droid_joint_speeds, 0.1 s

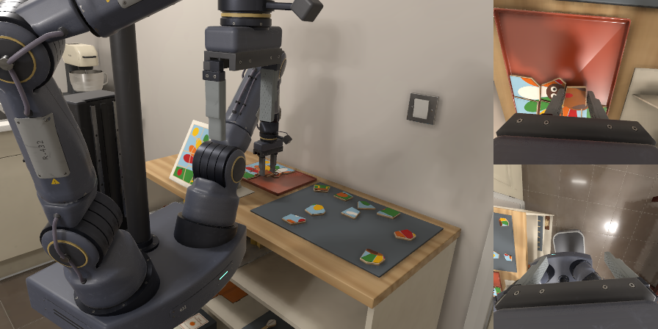R joints -24 11 16 67 -20 115 34, 353 -129 454, 0 0 -100, 0 -100 0, 110. L joints 94 26 -17 86 18 50 -133, -58 662 36, 0 0 -100, -27 -96 0, 44. Torso joints 535. Base. Camera 644 -570 587, -51 79 -35, 84 55 2

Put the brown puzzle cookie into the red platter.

[0.00, 0.00, 0.00, 0.00, 0.00, 0.00, 0.00, 0.00, 0.01, 0.04, 0.00, 0.02, 0.02, -0.05, 0.01, 0.65, 0.000, 0.000, 0.000, 0.00]
